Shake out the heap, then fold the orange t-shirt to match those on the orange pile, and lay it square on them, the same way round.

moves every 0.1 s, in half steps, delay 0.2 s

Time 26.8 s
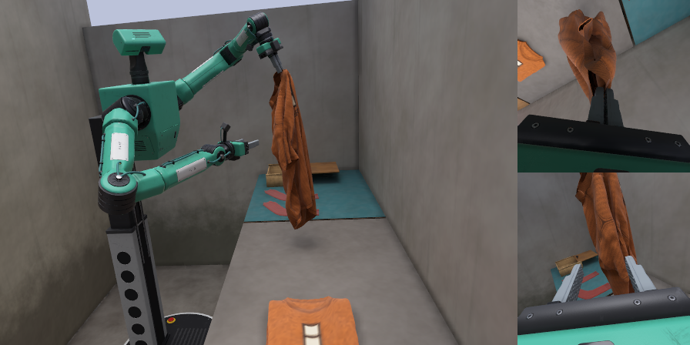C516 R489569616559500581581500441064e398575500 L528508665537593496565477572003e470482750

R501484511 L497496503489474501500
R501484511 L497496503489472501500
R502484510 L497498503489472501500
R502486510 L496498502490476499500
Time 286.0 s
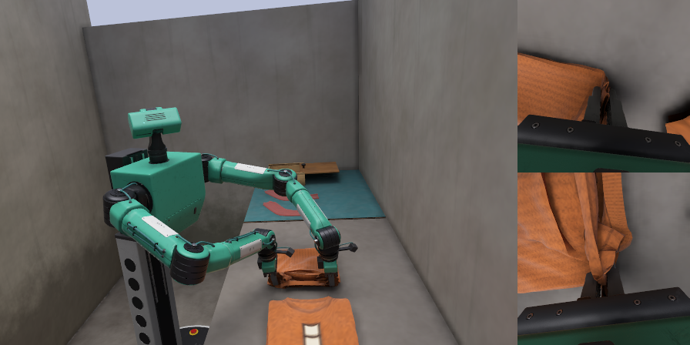C516 R504703575515597519490521403010e443628491 L557703565507598520489521403010e522621638

R497466503 L499466507
R499464504 L499464507
R499462504 L499458507
R500458503e504472498 L499456507
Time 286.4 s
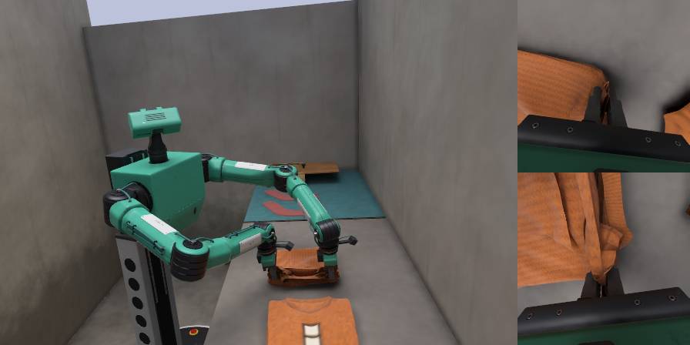C516 R503696575515597519490521403010e443625490 L557697566507598520489521403010e524618641

R500454503 L499454507
R499450504497500500500 L499450510498500499500
R499446504496502499500 L501446511496500499500
R499442504494502498500 L501440511494500500500
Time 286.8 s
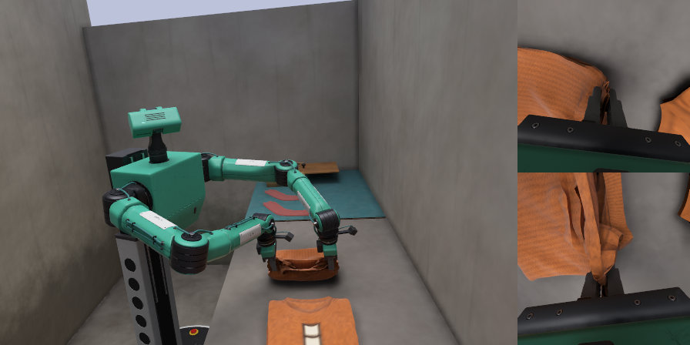C516 R504688576515597519490521403010e444619490 L557688567507598520489521403010e525612643

R499440504493500499500 L501440511493500499500
R499438504493500499500 L501440508493500499500
R499442504491500498500 L499442507493500499500
R499446502491500498500 L499444504493500499500
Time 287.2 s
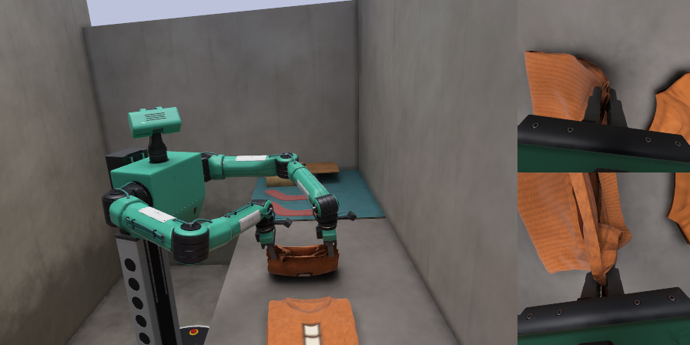C516 R504675576516598514489516402010e446612490 L558675570508599515489516402010e526606650

R500446500491502498500e508460509 L500448503493500499500
R500450500493502499500e505458507 L500450500492500501500
R500454497493500499500 L498454499492500501500
R500456497493500499500 L500456500493500499500
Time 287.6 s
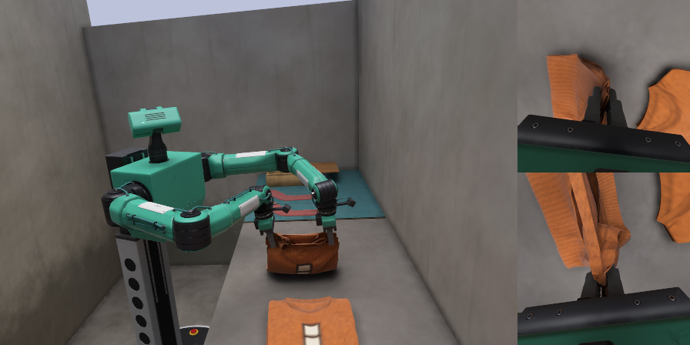C516 R504663577518598508489510401010e447604492 L558663570509599510489511401010e527600655

R500458497491500498500 L498458499493500499500
R498462496491500498500 L497462497493500499500
R498466496493500499500 L498466496493500499500
R498468496496500499500 L500468497494500500500
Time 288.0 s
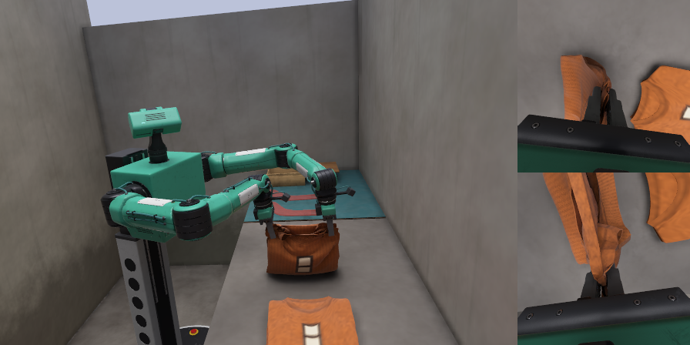C516 R505654576519598502489505401010e448596494 L559654570509600504489505401010e527597658

R500474494496500499500 L500472497494500500500
R498478496496500499500 L500476497496500499500
R498486499496500499500
R497494500 L497494500
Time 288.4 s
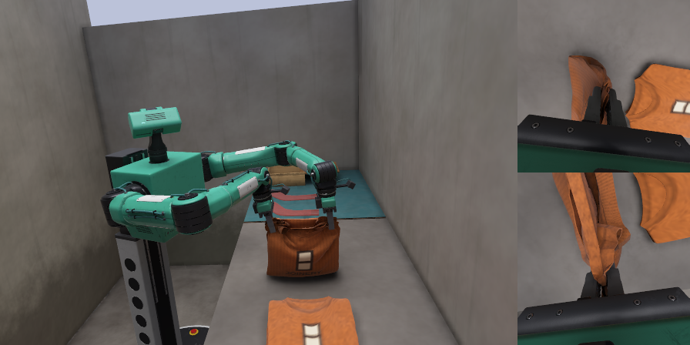C516 R505648575519598499489501401010e448592495 L559648569509600500489501401010e527594659

L497498500
R497498500
hold
hold
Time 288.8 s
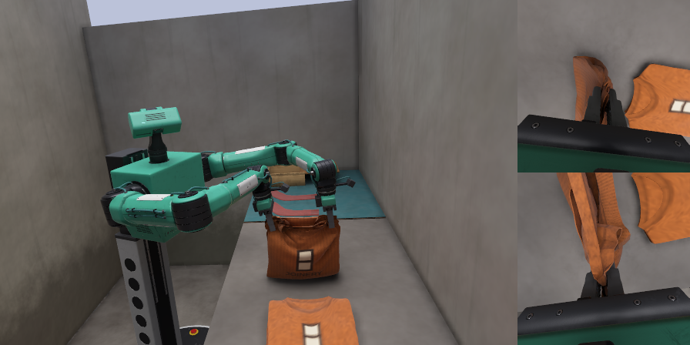C516 R505647575520598498489500401010e448590495 L559647569509600499489500401010e527594659

hold
R496498499
hold
hold
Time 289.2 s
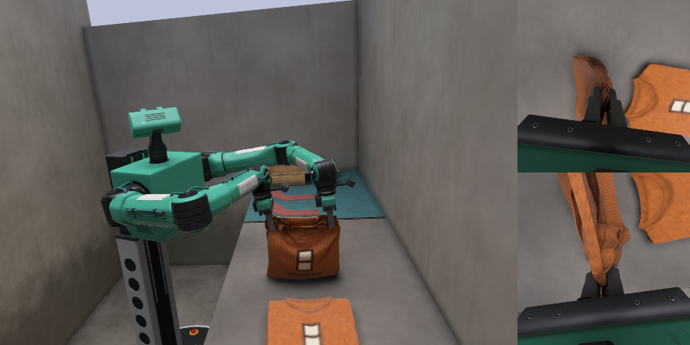C516 R505647575520598498489500401010e448590495 L559647569509600499489500401010e527594659

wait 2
R497492500 L497492500e498492496
R497482500e500482500 L497482500e498480496
R497468500e500468500 L497466500e500470494
R497456500e500460500 L497454500e500462494
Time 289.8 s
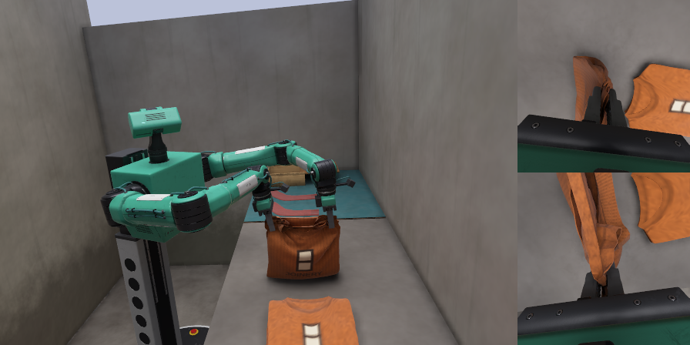C516 R505647575520598498489500401010e448590495 L559647569509600499489500401010e527593659

R497446500e500456500 L497446500e500458494
R497444500e500456500 L497444500e500456494
R497450500e500458500 L497452500e500458494
R497458500e500462500 L497458500e500462494
